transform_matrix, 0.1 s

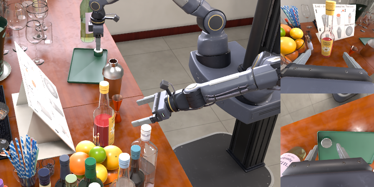R 481 -509 67, 0 0 -100, 35 94 0, 62. L 605 156 196, 71 -50 -49, -57 -82 0, 110. Base. Camera 1232 1271 1294, -39 -68 -62, -89 45 6
right matrix: -0.937 0.349 -0.001 0.481 0.349 0.937 -0.004 -0.509 0.000 -0.004 -1.000 0.067; gripper: 0.062
left matrix: 0.400 -0.574 0.714 0.605 -0.285 -0.819 -0.498 0.156 0.871 -0.004 -0.492 0.196; gripper: 0.110
base: 0.000 0.000 0.000

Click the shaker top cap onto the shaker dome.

right matrix: -0.937 0.349 -0.001 0.479 0.349 0.937 -0.004 -0.509 0.000 -0.004 -1.000 0.048
left matrix: 0.400 -0.574 0.714 0.605 -0.285 -0.819 -0.498 0.156 0.871 -0.004 -0.491 0.196
